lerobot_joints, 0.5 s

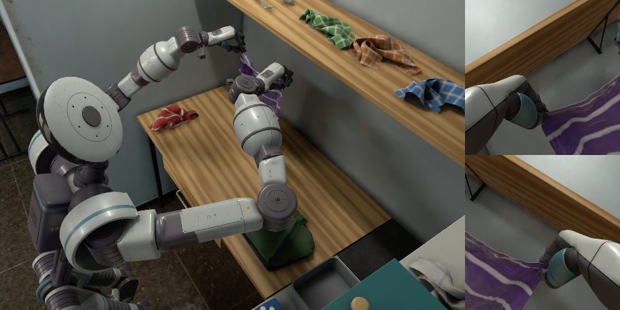R joints 118 26 -77 100 22 -71 72, 884 62 1341, 68 8 -73, 72 8 68, 0, tips 21 51 152, 29 67 154, 6 67 154. L joints 84 52 -26 100 46 -54 22, 884 363 1344, 68 -11 -73, -72 12 -69, 0, tips 18 -53 153, 30 -65 156, 6 -64 156. Torso joints 472. Base. Camera 16 -878 2212, 40 58 -71, 84 -54 2
{"right_j1.pos": 118.0, "right_j2.pos": 26.2, "right_j3.pos": -77.4, "right_j4.pos": 99.9, "right_j5.pos": 21.7, "right_j6.pos": -71.4, "right_j7.pos": 72.3, "right_grip.pos": 0, "right_thumb_x.pos": 20.6, "right_thumb_y.pos": 50.8, "right_thumb_z.pos": 151.8, "right_index_x.pos": 29.2, "right_index_y.pos": 67.4, "right_index_z.pos": 154.0, "right_middle_x.pos": 6.0, "right_middle_y.pos": 67.2, "right_middle_z.pos": 153.6, "left_j1.pos": 83.7, "left_j2.pos": 51.7, "left_j3.pos": -26.4, "left_j4.pos": 100.4, "left_j5.pos": 45.9, "left_j6.pos": -54.4, "left_j7.pos": 21.8, "left_grip.pos": 0, "left_thumb_x.pos": 17.8, "left_thumb_y.pos": -53.5, "left_thumb_z.pos": 153.0, "left_index_x.pos": 29.7, "left_index_y.pos": -65.1, "left_index_z.pos": 155.6, "left_middle_x.pos": 6.5, "left_middle_y.pos": -63.9, "left_middle_z.pos": 155.8, "t1.pos": 472.0, "forward.pos": 0.0, "left.pos": 0.0, "turn_left.pos": 0.0}

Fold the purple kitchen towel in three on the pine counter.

{"right_j1.pos": 117.0, "right_j2.pos": 25.8, "right_j3.pos": -77.4, "right_j4.pos": 98.0, "right_j5.pos": 18.3, "right_j6.pos": -68.9, "right_j7.pos": 72.7, "right_grip.pos": 0, "right_thumb_x.pos": 25.2, "right_thumb_y.pos": 77.3, "right_thumb_z.pos": 140.0, "right_index_x.pos": 28.9, "right_index_y.pos": 49.5, "right_index_z.pos": 146.1, "right_middle_x.pos": 6.5, "right_middle_y.pos": 59.6, "right_middle_z.pos": 150.1, "left_j1.pos": 83.7, "left_j2.pos": 50.3, "left_j3.pos": -26.5, "left_j4.pos": 98.1, "left_j5.pos": 44.3, "left_j6.pos": -51.6, "left_j7.pos": 20.9, "left_grip.pos": 0, "left_thumb_x.pos": 25.7, "left_thumb_y.pos": -84.3, "left_thumb_z.pos": 138.9, "left_index_x.pos": 28.3, "left_index_y.pos": -40.7, "left_index_z.pos": 145.0, "left_middle_x.pos": 7.0, "left_middle_y.pos": -51.4, "left_middle_z.pos": 149.2, "t1.pos": 472.0, "forward.pos": -0.1, "left.pos": -0.1, "turn_left.pos": 0.0}
